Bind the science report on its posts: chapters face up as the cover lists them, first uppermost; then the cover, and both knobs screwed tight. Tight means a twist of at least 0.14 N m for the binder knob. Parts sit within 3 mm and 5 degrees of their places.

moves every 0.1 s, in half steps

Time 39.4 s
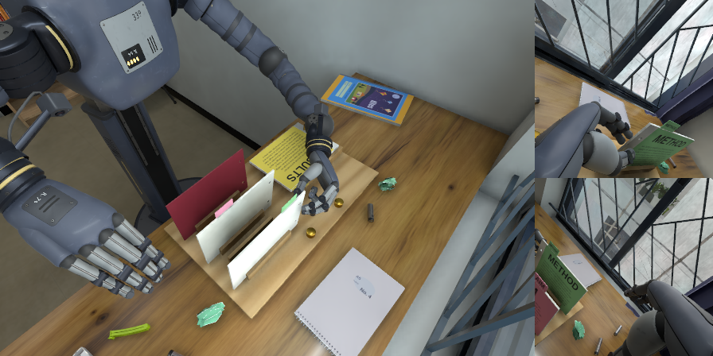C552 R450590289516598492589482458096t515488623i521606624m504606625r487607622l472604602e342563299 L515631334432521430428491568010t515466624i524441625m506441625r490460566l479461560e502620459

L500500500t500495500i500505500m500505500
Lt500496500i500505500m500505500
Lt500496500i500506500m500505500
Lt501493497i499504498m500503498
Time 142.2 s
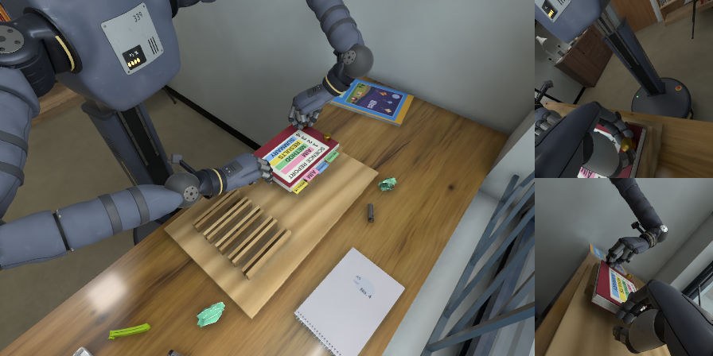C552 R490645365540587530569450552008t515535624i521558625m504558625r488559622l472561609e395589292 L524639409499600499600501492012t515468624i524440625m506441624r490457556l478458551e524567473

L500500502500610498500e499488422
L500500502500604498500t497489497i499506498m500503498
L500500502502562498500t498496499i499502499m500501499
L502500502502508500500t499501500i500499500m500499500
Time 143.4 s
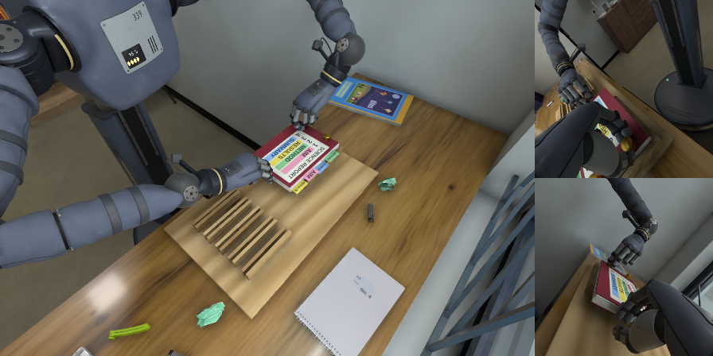C552 R490645365540587530569450552008t515535624i521558625m504558625r488559622l472561609e395589292 L524639409500600501585500553017t514469624i523436625m506438625r490460566l479461560e521566488

Lt505467485i498516495m499515492r500500497l501500497
Lt505473489i498512496m499513494r500500497l501500497
L498498500500504500500t506469486i498514495m500514493r500500497
L498496500500528500500t506467484i497515494m500515493r500500497l500500498
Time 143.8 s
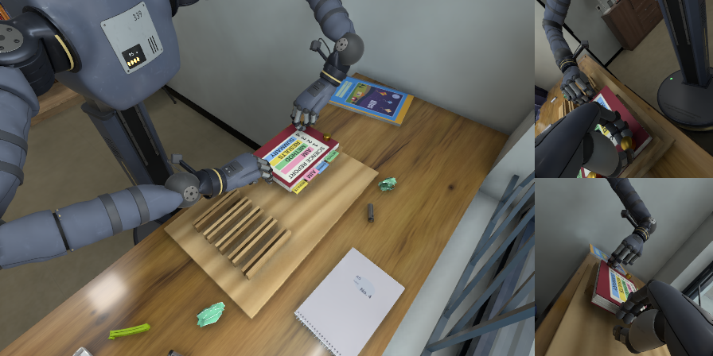C552 R490645365540587530569450552009t515535624i521558625m504558625r488559622l472561609e395589292 L524639409500600500584500554012t514466624i524438624m506440624r490460562l479461556e521566488

L496496499500552500500i497516494r500500497l500500498
L496498501500564500500t505469486i497515495r500500497l500499498e510498445
Rm500499500 L497498503500568500500t502472488i498514495m499511495l500499498
L497498503500568500500t498476491i499513496m499508496r500499497l500499498
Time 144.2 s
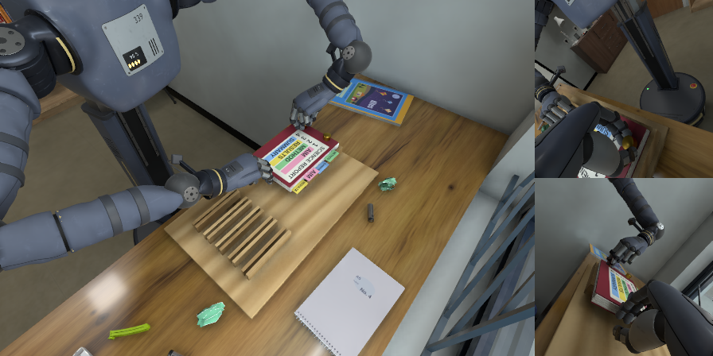C552 R490645365540587530569450552008t515535624i521558625m504558625r488559622l472561609e395590291 L524639408500600500599500515012t519467624i523437625m507442624r490460559l479460553e524567478

L497498503500564500500t496477491i499512496m499507497l500499498
Rm500501500 L499498504500542500500t494478491m500505497
Rm500501500 Lt493480492m500504498r499499499l500499499
L499498506502504498500t492481493i499512496
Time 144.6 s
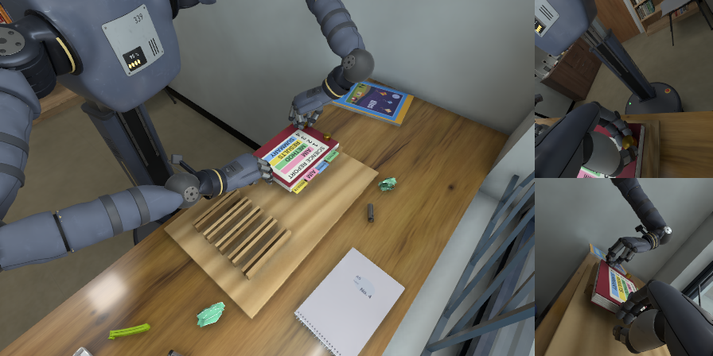C552 R490645365540587530569450552008t515535624i521558625m504558625r488559622l472561609e395590291 L524639408499600500599501486011t521466624i523437625m506443624r490459557l478459551e524568471

Lr500498499e501488496
Lt492481493
Lt491481492
Lt494486495i498508497m500502498
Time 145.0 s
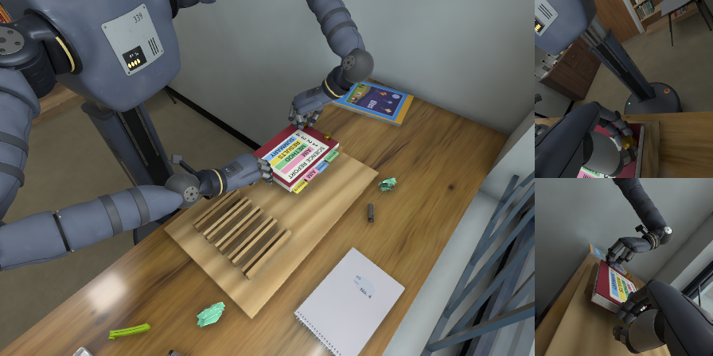C552 R490645365540587530569450552008t515535624i521558625m504558625r488559622l472561609e395590292 L524639408500600500599500486011t520466624i524437625m505443624r490457556l478458551e524567470

L497498503500498500500t497495499i499503500m500501500
L497498503500494500500t500501500i500499500m500499500
Lt500502500i501498500m500498500
L499498504t500499500i501500500m500500499
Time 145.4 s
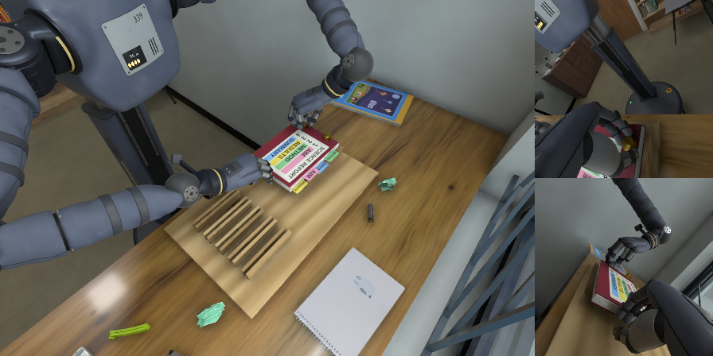C552 R490645365540587530569450552008t515535624i521558625m504558625r488559622l472561609e395590292 L524639409500600500599500488016t520470624i524436625m505441624r490457556l478458551e524567471

L500492502t500499500i500499500m500499500
L500488502t499504499i500495500m500493500r500501501l500500501
L500484502t497505499i499497500m501491500r499500503l500500503
L500484500500498500500t495505499m501492500r500501504l500501503
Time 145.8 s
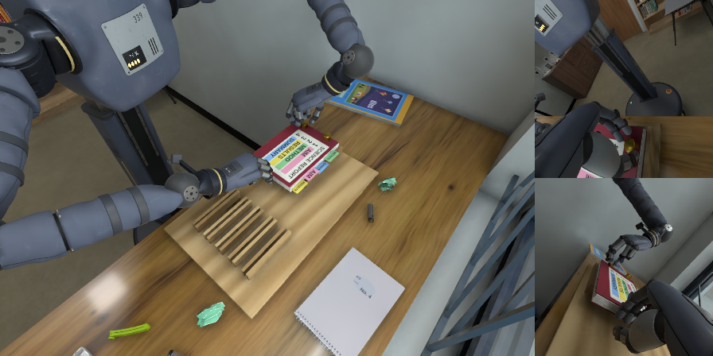C552 R490645365540587530569450552008t515535624i521558625m504558625r488559622l472561609e395590292 L524637409500600500599500488025t518473624i524432625m506434624r490457558l478459553e524566472

L500486500500480500500t496502500m501497501r500503505l501502505
L500488500500460500500r500502506l501502504
Re500500500 L502488500500436500500l500500503e496490554
L504488499500418500500r500499503l500500502e490484572
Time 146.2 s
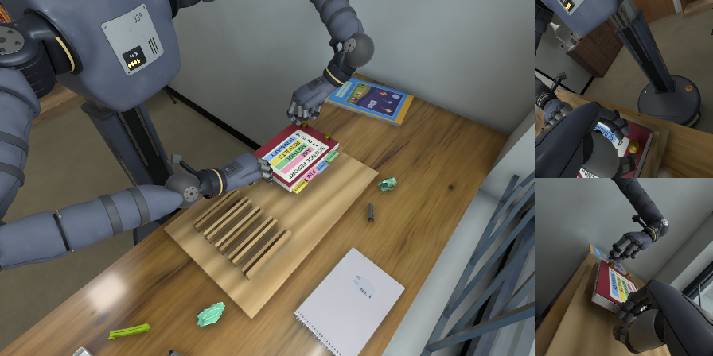C552 R490645365540587530569450552008t515535624i521558625m504558625r488559622l472561609e395590292 L524634409500600500597500524027t515475624i524433625m506432625r490460564l478460558e523565479

L507490495500408500500r500500502l500500502e488488575
L508492490500406500500e484490574
L511494488500406500500e484490564
L511496488500408500500e480480561
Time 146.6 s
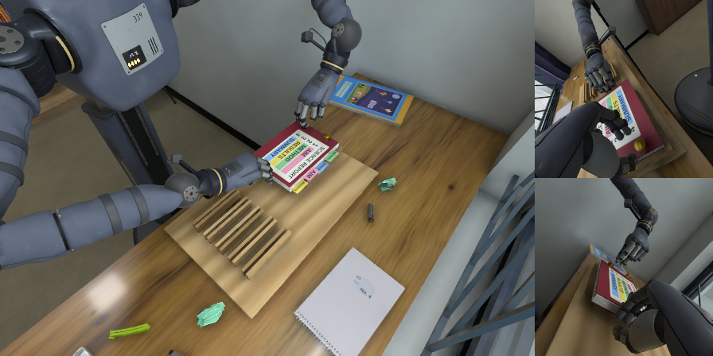C552 R490645365540587530569450552008t515535624i521558625m504558625r488559622l472561609e395590292 L526632407500600501559500581027t515475624i524433625m506432625r490460566l478461559e520562493

L510496490498410500500e481470549
L508496490500414500500e485462531
L508492490500426500500e490448510
L508498490500438500500
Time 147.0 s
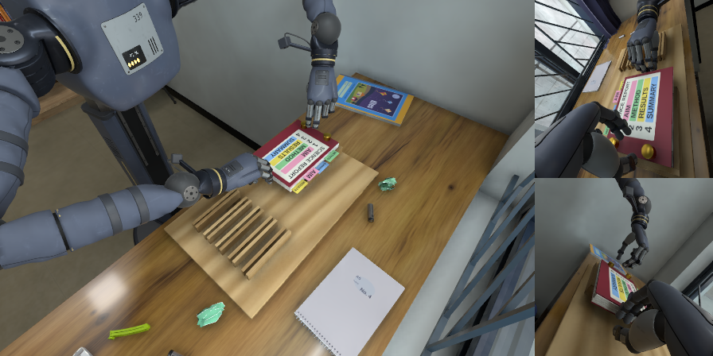C552 R490645365540587530569450552009t515535624i521558625m504559625r488559622l472561609e395590292 L528632405500600501505499600027t515475624i524433625m506432625r490460566l478461559e516554500

L508498492500444500500e495462493
L506498491500446500500e499486496
L508500492500446500500e502512500
L510500490500444500500e506536501
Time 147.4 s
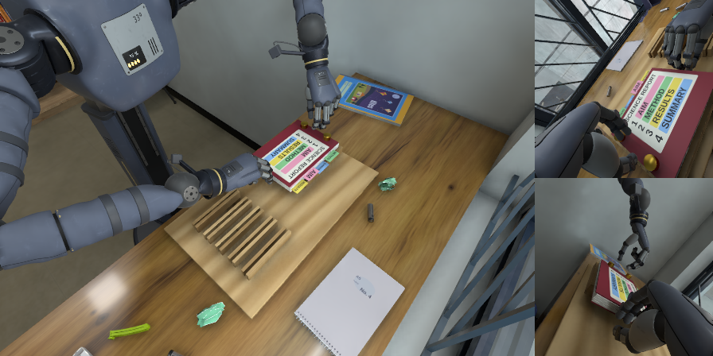C552 R490645365540587530569450552009t515535624i521558625m504558625r488559622l472561609e395590292 L530632403499600501466499594027t515475624i524433625m506432625r490460566l478461559e516550499

L513500488500438500500e509546496
L516500485500426498500
L518500483500414498500
L518498482500406498500
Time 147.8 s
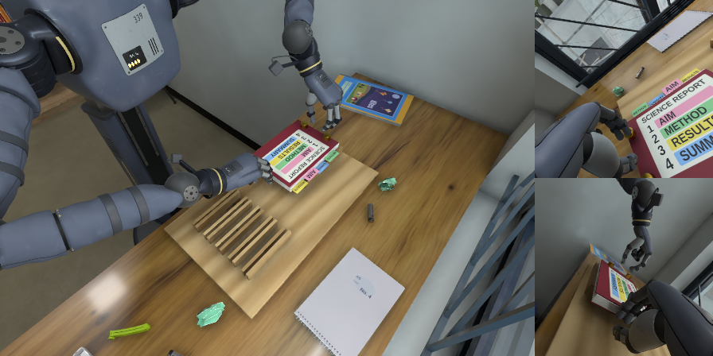C552 R490645365540587530569450552008t515535624i521558625m504558625r488559622l472561609e395590291 L533632400500600500421499561027t515475624i524433625m506432625r490460566l478461559e519557494

L516498481500406500500e521504414
L514502485500406500500e517502405
L511504488500406500500e511504402
L508506492502406498500e505512401
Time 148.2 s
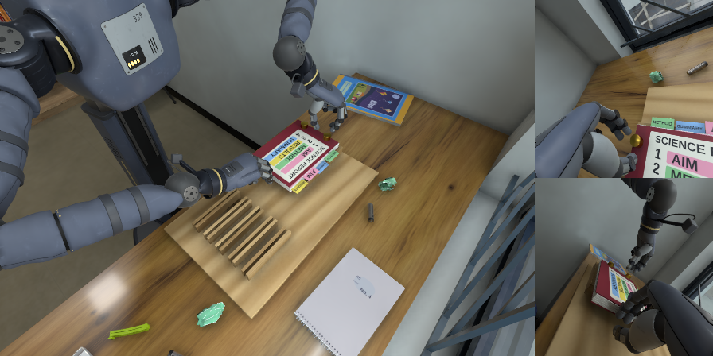C552 R490645365540587530569450552008t515535624i521558625m504558625r488559622l472561609e395590292 L536632397500600499400500496027t515475624i524433625m506432625r490460566l478461559e523559475

L508504493502406500500e499506403
L506506493502406500500e495508413
L508504493502408500500e492514425
L506506493502426500500
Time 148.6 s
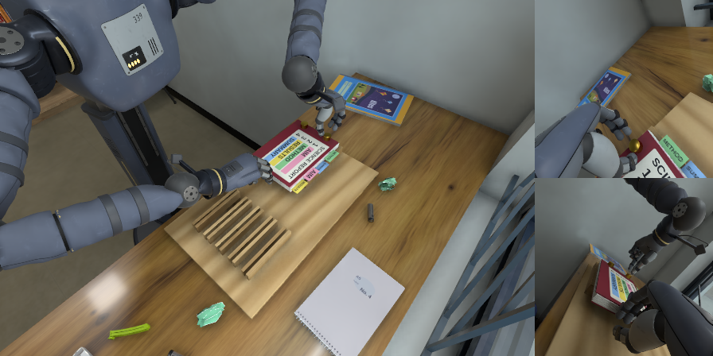C552 R490645365540587530569450552008t515535624i521558625m504558625r488559622l472561609e395590292 L538633396500600500425500434027t515475624i524433625m506432625r490460566l478461559e523561457

L506504493500446500500e493510459
L503504497500472500500e495502476
hold
hold
L502498500500500500500
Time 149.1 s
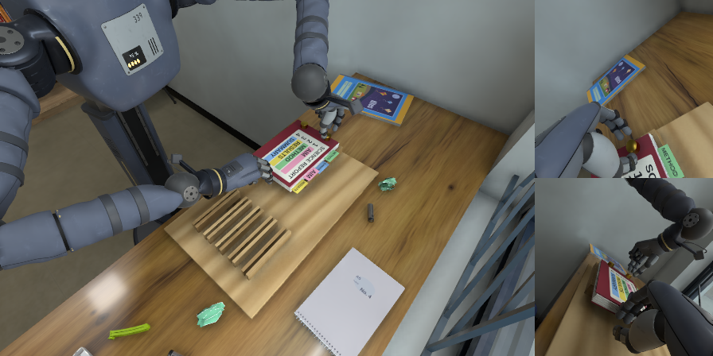C552 R490645365540587530569450552008t515535624i521558625m504558625r488559622l472561609e395590292 L538634395500600500437500422027t515475624i524433625m506432625r490460566l478461559e523563451

hold
L500502500
L500510502
L499520504
